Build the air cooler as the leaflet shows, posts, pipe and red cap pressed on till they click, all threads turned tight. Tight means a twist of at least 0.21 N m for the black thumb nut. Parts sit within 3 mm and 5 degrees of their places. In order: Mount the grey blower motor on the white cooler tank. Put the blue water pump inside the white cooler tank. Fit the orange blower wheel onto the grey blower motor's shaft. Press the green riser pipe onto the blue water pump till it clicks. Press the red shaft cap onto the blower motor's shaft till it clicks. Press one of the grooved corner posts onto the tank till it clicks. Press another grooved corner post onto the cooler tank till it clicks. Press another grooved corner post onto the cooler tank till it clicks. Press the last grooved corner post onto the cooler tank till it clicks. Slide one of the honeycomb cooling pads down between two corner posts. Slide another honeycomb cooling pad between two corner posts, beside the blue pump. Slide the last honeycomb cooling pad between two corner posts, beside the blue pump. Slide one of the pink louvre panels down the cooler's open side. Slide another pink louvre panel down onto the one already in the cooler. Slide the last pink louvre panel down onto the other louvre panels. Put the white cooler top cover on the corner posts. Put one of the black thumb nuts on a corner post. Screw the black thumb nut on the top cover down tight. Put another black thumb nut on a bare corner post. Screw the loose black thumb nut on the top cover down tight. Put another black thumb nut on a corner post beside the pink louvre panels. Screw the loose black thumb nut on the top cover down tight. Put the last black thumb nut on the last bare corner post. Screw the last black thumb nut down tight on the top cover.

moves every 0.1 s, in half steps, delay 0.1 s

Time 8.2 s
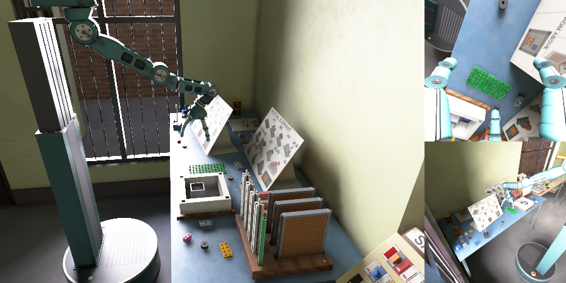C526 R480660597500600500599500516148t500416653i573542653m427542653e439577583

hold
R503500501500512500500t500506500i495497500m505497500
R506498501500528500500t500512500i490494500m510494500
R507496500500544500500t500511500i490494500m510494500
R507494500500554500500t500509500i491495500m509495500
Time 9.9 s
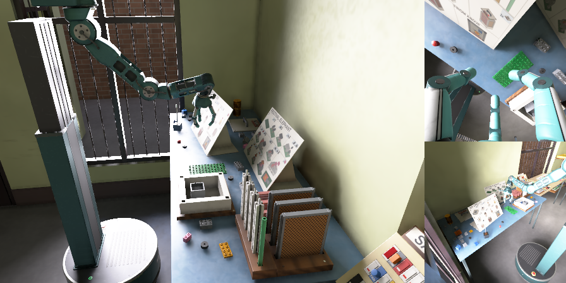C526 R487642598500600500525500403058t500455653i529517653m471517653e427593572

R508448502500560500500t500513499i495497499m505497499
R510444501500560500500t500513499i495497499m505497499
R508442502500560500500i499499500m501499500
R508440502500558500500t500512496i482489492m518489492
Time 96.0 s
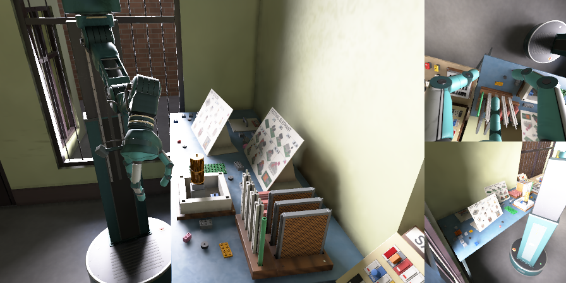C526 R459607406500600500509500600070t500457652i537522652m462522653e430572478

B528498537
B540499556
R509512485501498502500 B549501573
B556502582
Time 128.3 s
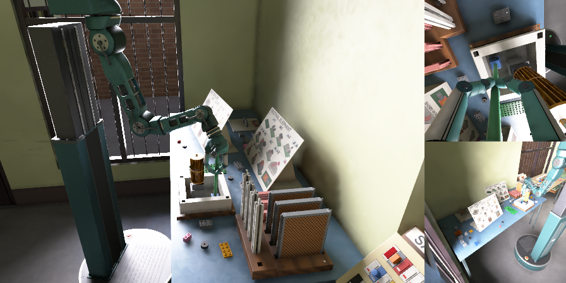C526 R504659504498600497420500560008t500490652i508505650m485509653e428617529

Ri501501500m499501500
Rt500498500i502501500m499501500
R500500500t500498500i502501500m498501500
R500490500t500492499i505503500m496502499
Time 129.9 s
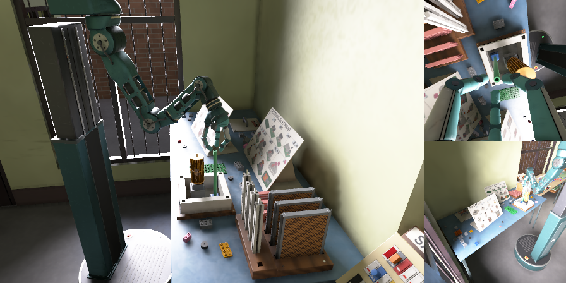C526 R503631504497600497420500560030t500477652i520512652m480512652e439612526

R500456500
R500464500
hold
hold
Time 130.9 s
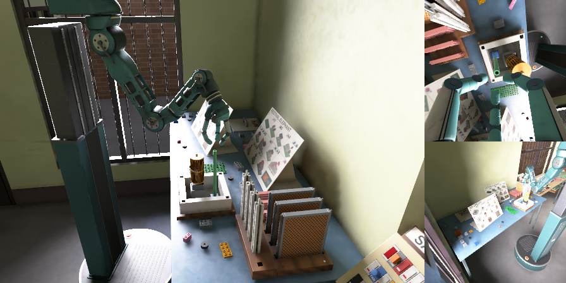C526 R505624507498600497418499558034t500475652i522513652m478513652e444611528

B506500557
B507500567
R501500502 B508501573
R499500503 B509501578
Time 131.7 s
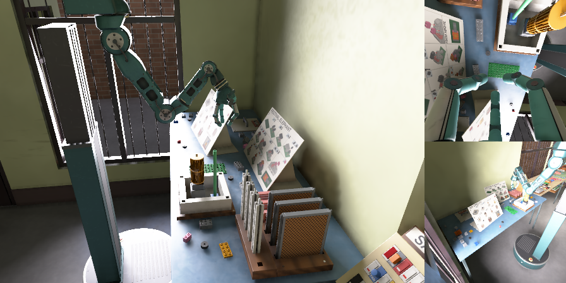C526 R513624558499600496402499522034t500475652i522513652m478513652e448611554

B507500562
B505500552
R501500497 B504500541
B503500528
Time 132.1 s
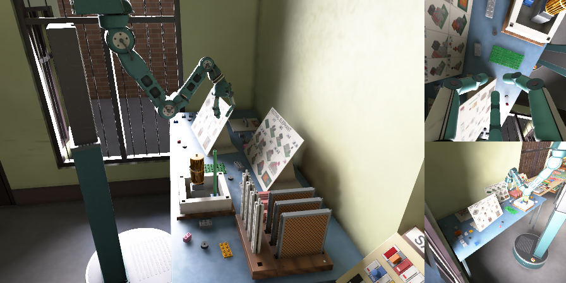C526 R510624580499600496400499505034t500475652i522513652m478513652e447611563

B502500514
R501500497
hold
hold
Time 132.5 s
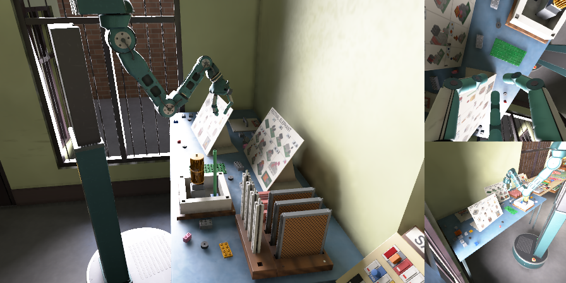C526 R509624584500600496400500501034t500475652i522513652m478513652e447611565

hold
R500500500
hold
hold
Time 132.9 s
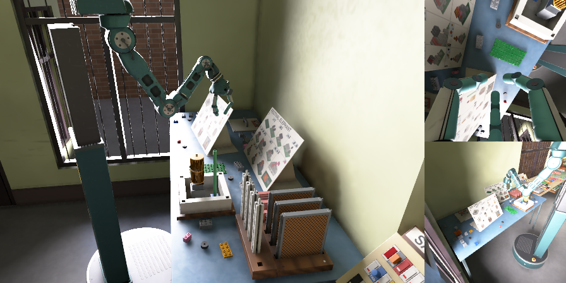C526 R509624584500600496400500501034t500475652i522513652m478513652e447611565

R490518528500492500500
R480538556500482500500
R466554580500474500500
R460558589502472499500
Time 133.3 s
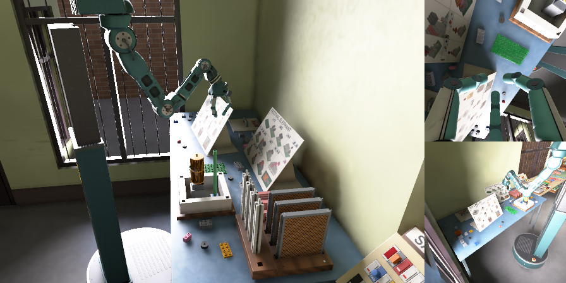C526 R505631593500600496400499490034t500475652i522513652m478513652e442612566

R454562590503470501500
R452562587503470501500
R448562582503470501500
R445562580503470501500
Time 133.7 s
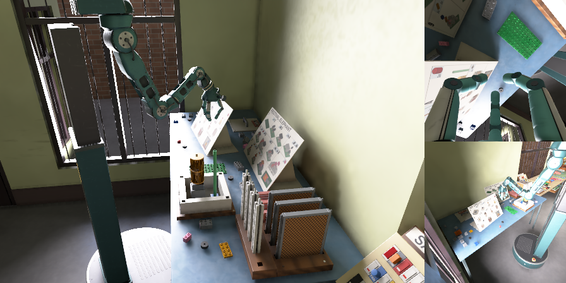C526 R495644612500600497405499469034t500475652i522513652m478513652e434615568

R438560577503470501500
R435560576503470501500
R432560571503472501500
R428560569503472501500
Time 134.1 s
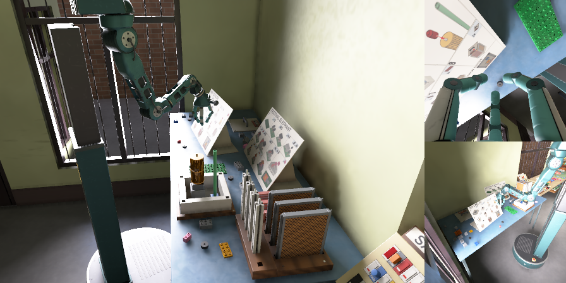C526 R482657627500600498414499450034t500475652i522513652m478513652e427616569

R425560564503470501500
R423562561503470501500
R420560557503472501500
R416560555503472501500
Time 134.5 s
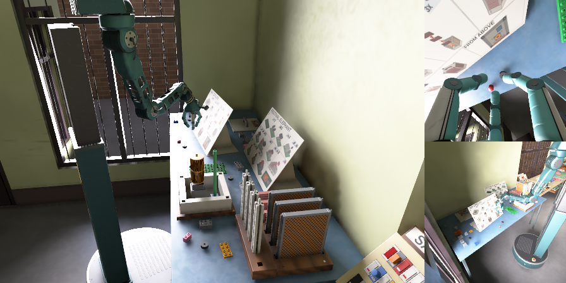C526 R466669640500600499426500433034t500475652i522513652m478513652e422616571

R415558549503472501500
R420556543501474502500
R442554528501480502500
R465548516503488501500
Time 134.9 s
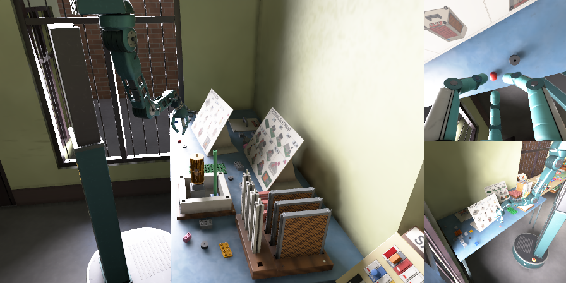C526 R450681649500600499439500420034t500475652i522513652m478513652e419616573

R484530505503494501500
hold
R500500500
hold
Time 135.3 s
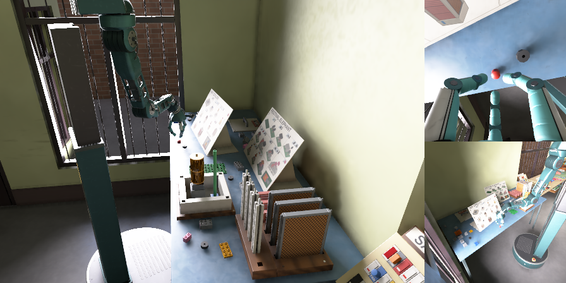C526 R448685650500600500442500419034t500475652i522513652m478513652e418616573

hold
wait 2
R500520500
R500540500
R499544498
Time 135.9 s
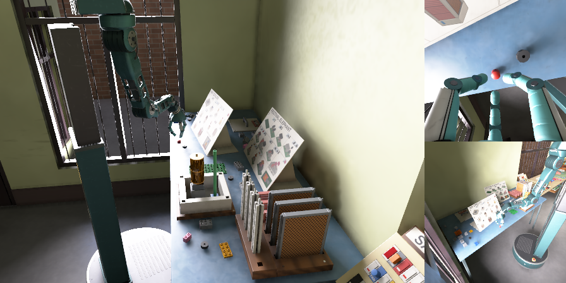C526 R448688650500600500441500419034t500475652i522513652m478513652e419616574

R498534501500500500500
R498526501
R500520500
R499512498
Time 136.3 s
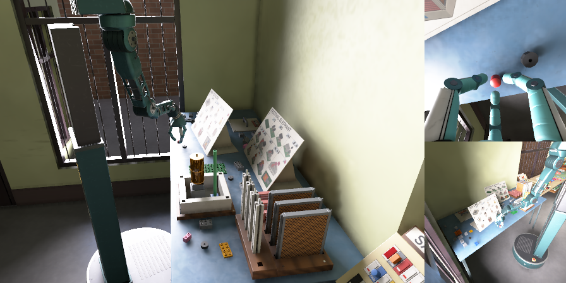C526 R448695650500600500441500419034t500475652i522513652m478513652e419615576

R500504500
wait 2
Rt500502500i498499500m502499500
Rt500508500i493496500m507496500
Rt500511500i490494500m510494500
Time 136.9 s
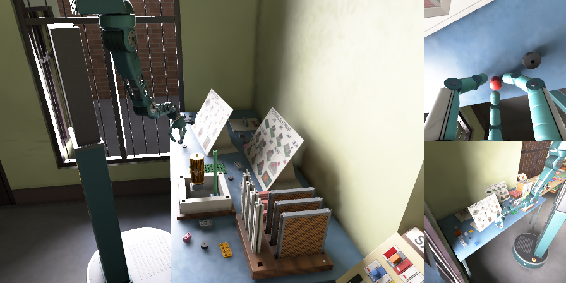C526 R448696650500600500441500419032t500476652i521512652m479512652e419615576

Rt500504500i497498500m503498500
Rt500505498i492495496m508495496
Rt500512493i483490489m517490489
Rt500520489i475485483m525485483
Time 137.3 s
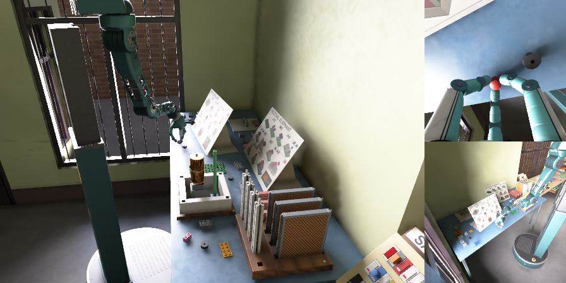C526 R448696650500600500441500419018t500483652i515509652m485509652e419615576

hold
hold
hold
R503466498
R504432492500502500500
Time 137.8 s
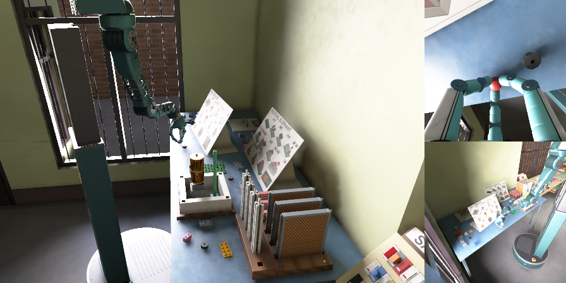C526 R448695650500600500441500419016t500485651i514508651m486508651e419615576

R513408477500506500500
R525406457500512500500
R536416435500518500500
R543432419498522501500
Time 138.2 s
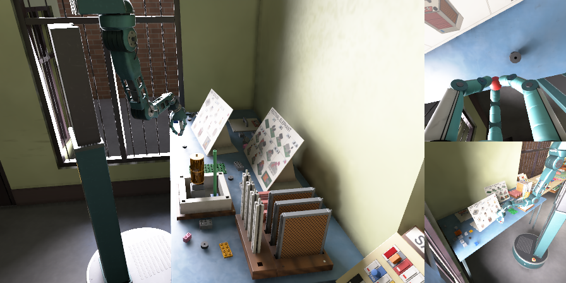C526 R452677644500600501437501422016t500485651i515508652m486508651e418618566

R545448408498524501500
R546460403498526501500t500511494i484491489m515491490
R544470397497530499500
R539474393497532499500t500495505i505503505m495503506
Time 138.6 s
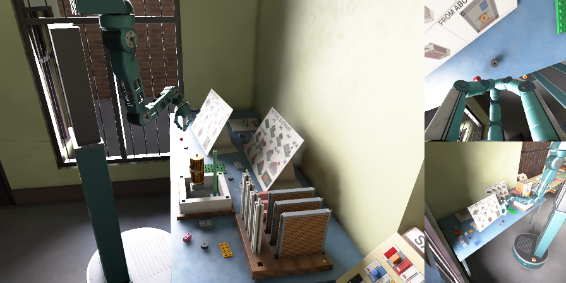C526 R461667625500600501424500435000t500493647i506503647m494503647e415620555

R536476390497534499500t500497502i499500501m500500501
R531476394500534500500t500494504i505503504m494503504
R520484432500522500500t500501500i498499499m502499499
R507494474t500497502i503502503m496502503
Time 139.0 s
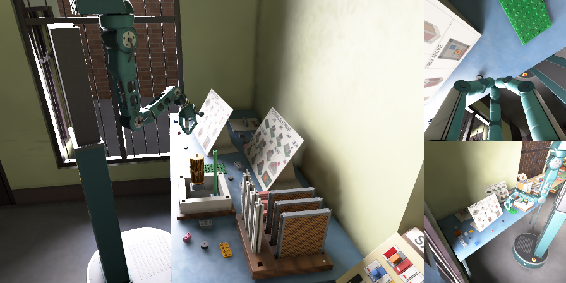C526 R467661603500600501411500454005t500488651i509505651m491505651e409620546

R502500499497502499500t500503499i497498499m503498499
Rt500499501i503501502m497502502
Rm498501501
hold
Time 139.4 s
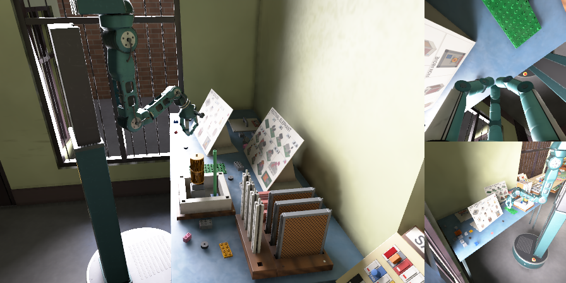C526 R468661602500600500410500456005t500489652i509505652m491505652e410620547

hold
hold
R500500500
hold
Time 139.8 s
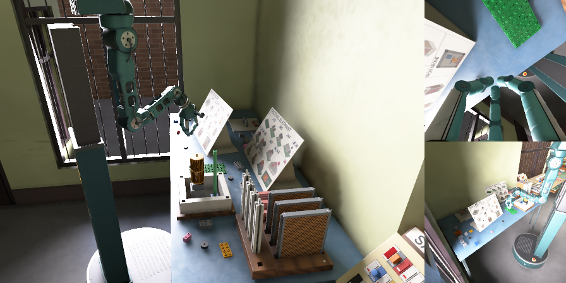C526 R468661602500600500410500456008t500488652i511506653m489506652e410620547

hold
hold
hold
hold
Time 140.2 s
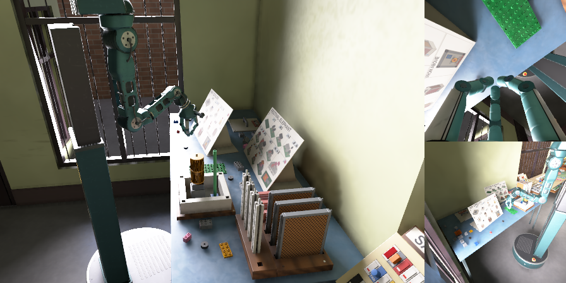C526 R468661602500600500410500456008t500488652i511506653m489506652e410620547

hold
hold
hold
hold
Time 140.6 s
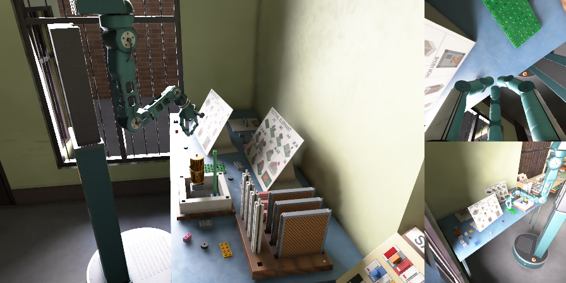C526 R468661602500600500410500456008t500488652i511506653m489506652e409620547

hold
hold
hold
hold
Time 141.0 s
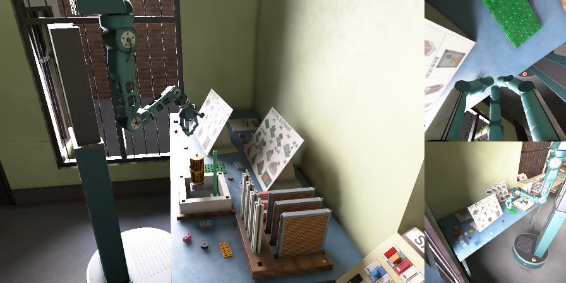C526 R468661602500600500410500456008t500488652i511506653m489506652e409620547

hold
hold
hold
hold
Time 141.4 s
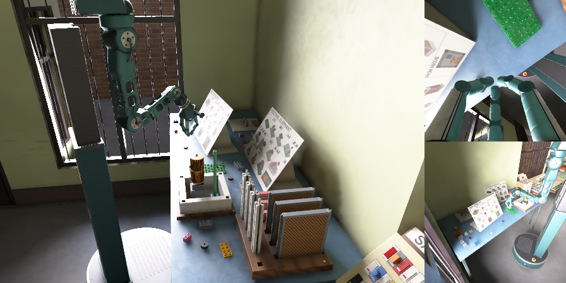C526 R468661602500600500410500456008t500488652i511506653m489506652e409620547

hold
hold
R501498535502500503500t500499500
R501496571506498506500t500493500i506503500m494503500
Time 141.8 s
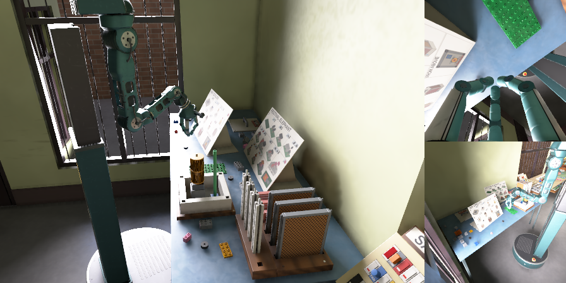C526 R468661602500600500410500456008t500488652i511506653m489506652e411620548

R498492602508496509500t500488500i511506500m489506500
R492492611509496511500t500486500i512507500m488507500
R488492616510498512500t500491500
R481492613509498511500
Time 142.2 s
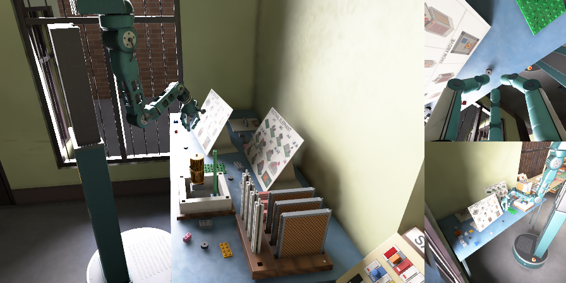C526 R467660624493600506411497454032t500475652i521512653m479512652e420619561

R474490613508498512500
R468490612508496512500
R464490610508496512500
R461490607508498512500
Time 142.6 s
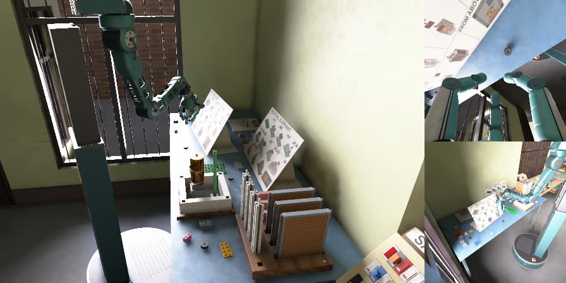C526 R461658647485598511413492451038t500473652i524514653m476514652e425614577

R455488606508498512500
R449488605508498512500
R447490597507498510500
R448490592505498511500
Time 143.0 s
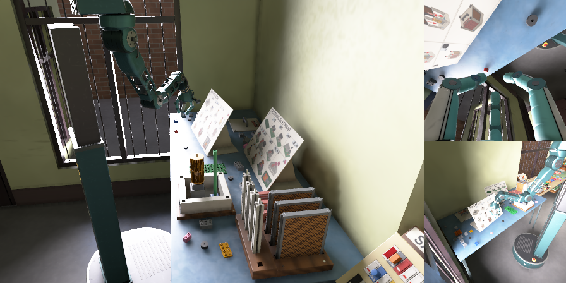C526 R451656669476596515415487450038t500473652i524514653m476514652e427606592

R452490577504498509500
R462492559504498507500
R478496531
R492498510
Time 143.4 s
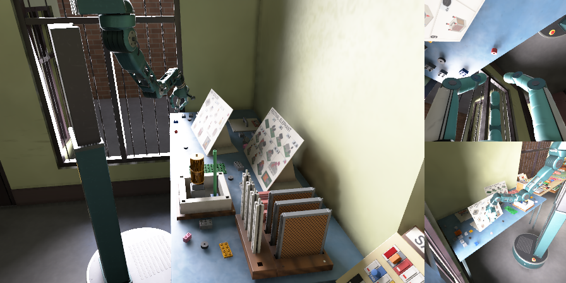C526 R442654684470594517416483448038t500473652i524514653m476514652e426599602

hold
hold
hold
R500508500e500508500
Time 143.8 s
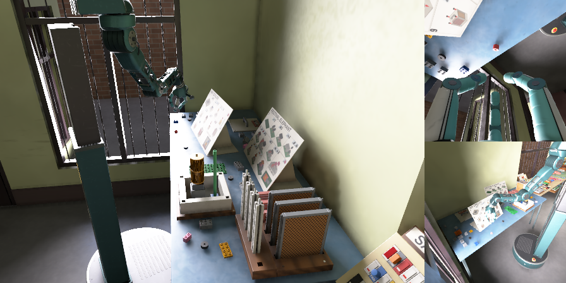C526 R441654684470594517416483448038t500473652i524514653m476514652e426599602

R500522500e500520500
R500536500e500534500
R500548500e500542500
R500552500e500544500
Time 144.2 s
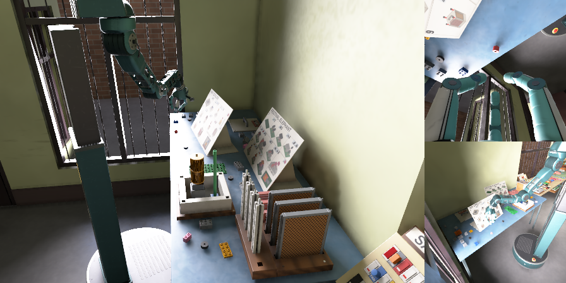C526 R441660684470594517416483448038t500473652i524514653m476514652e426605602

R500546500e500542500
R500540500e501542502
R500542500e501542502
R500542500e501542502
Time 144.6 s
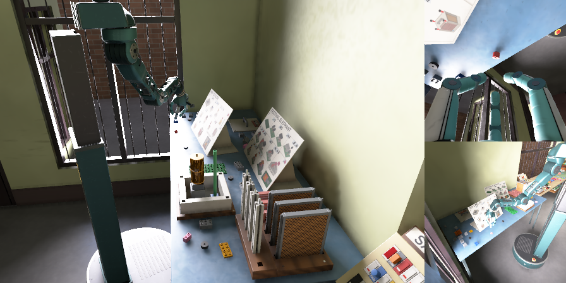C526 R441670684470594517416483448038t500473652i524514653m476514652e426614602

R500540500e500542500
R500540500e500542500
R500540500e500542500
R500540500e500542500
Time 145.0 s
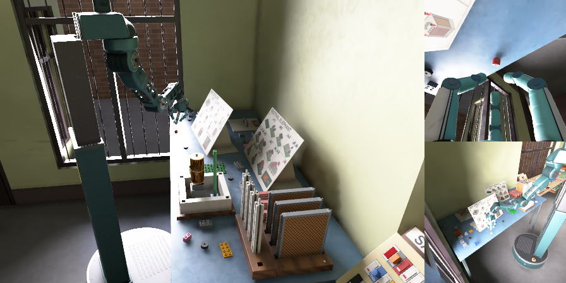C526 R441678685470594517416483448038t500473652i524514653m476514652e426623602

R500534500e500542500
R500522500e500534500
hold
hold
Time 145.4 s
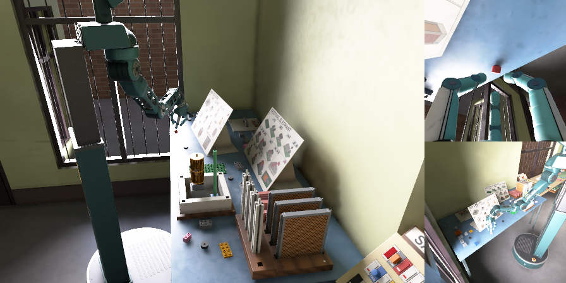C526 R441684685470594517416483448038t500473652i524514653m476514652e426630602

hold
hold
hold
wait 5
R504504495505506508500
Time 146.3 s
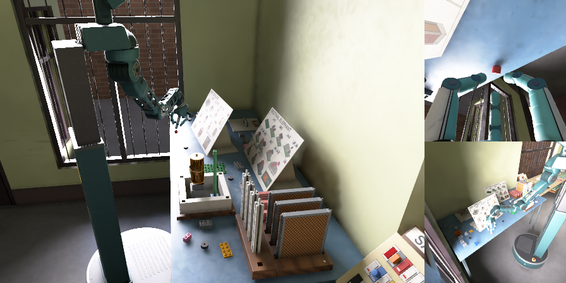C526 R441684685470594517416483448038t500473652i524514653m476514652e426629602

R505508489510512515500
R509510485514518522500
R509510485515520523500
R509508485516520525500
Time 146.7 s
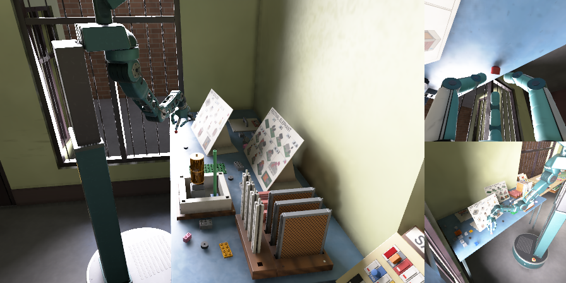C526 R442685683462588527414477454038t500473652i524514653m476514652e428634596

R508506487517518522500
R509502489515516519500
R506502491512512514500
R504500495505508508500
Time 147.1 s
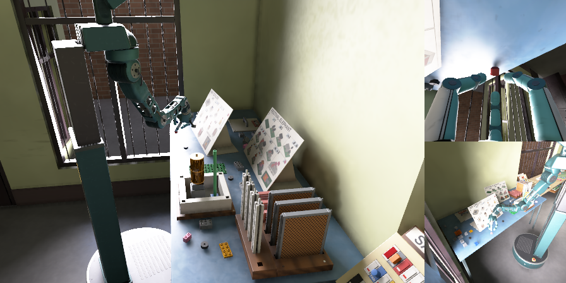C526 R444686681454578542413469462038t500473652i524514653m476514652e429638589

hold
R501500502500500500500
hold
R500500500
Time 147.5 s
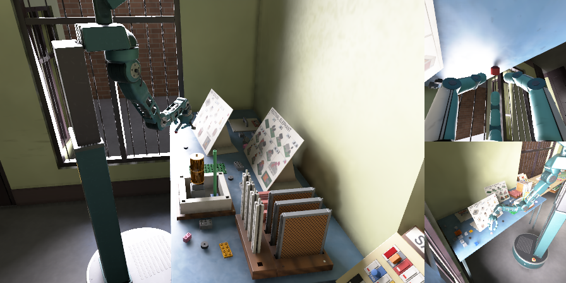C526 R444686680453577544413468463038t500473652i524514653m476514652e429638588

hold
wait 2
Rt500498500i502501500m490506501
Rm487508503
Rm487508503
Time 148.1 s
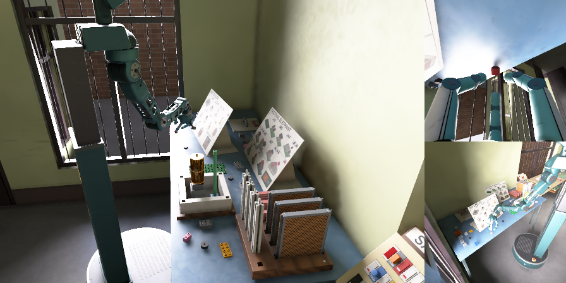C526 R444686680453577544413468463046t500471652i525514653m469518654e429638588

Rm487508502
Rm486508501
Rm486508500
Rm486508499
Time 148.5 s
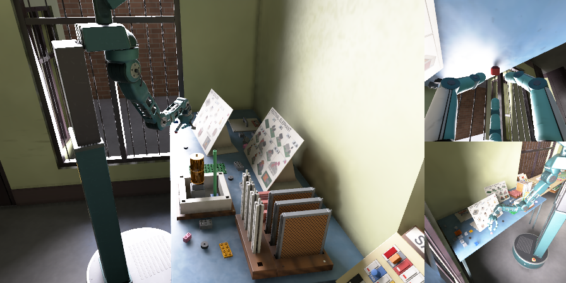C526 R444686680453577544413468463059t500471652i526515653m453527656e429638588

Rm486508498
Rm488507498
Rm491505499
Rm494504499
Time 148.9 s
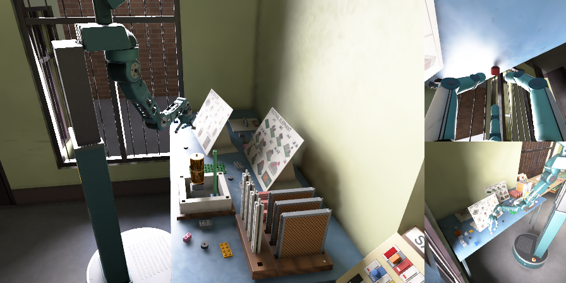C526 R444686680453577544413468463071t500471652i526515653m438536654e429638588

Rm495503499
Rm495503499
hold
Rm496502500
Rm496502500
